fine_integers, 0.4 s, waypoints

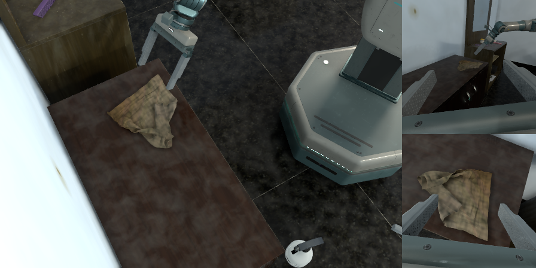R 579 -571 647, 58 -12 -80, -19 -98 0, 115. L 630 175 807, 4 -100 -7, -98 -5 21, 128. Camera 1133 -57 1664, -40 -25 -88, -55 83 1
57884,-57108,64665,29102,-2842,9594,11481,62976,17516,80733,13852,-10741,10477,12800

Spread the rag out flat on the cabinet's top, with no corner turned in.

60253,-54622,67954,28481,-4998,9186,12800,62967,17559,80709,13841,-10741,10491,12800
